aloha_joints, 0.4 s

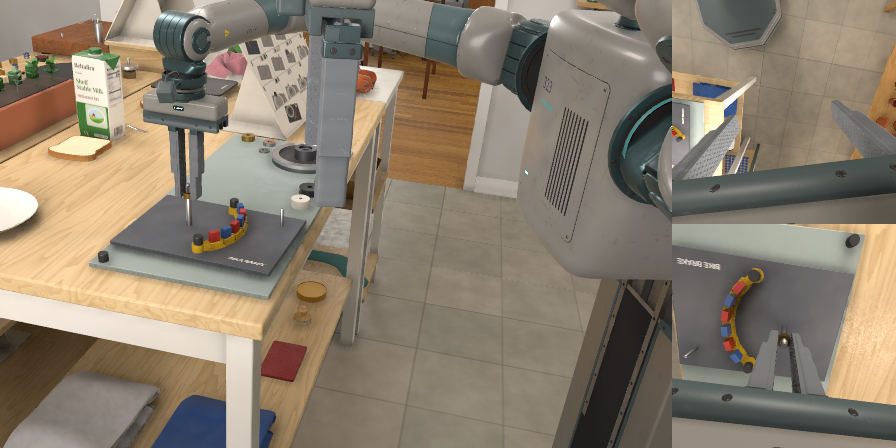R joints 95 44 -97 97 -87 86 -17, 635 -264 88, 0 0 -100, 94 -35 0, 17. L joints 132 48 -100 116 125 -98 68, 459 243 353, 0 0 -100, 0 100 0, 128. Torso joints 711. Base. Camera 514 784 565, -12 -88 -45, -99 9 7
[2.311, 0.843, -1.748, 2.023, 2.173, -1.704, 1.178, 1.00, 1.656, 0.760, -1.692, 1.686, -1.518, 1.502, -0.293, 0.13, 0.711, 0.000, 0.000, 0.000]

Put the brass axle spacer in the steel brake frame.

[2.311, 0.843, -1.747, 2.023, 2.173, -1.704, 1.178, 1.00, 1.599, 0.754, -1.732, 1.679, -1.567, 1.428, -0.290, 0.00, 0.711, 0.000, 0.000, 0.000]
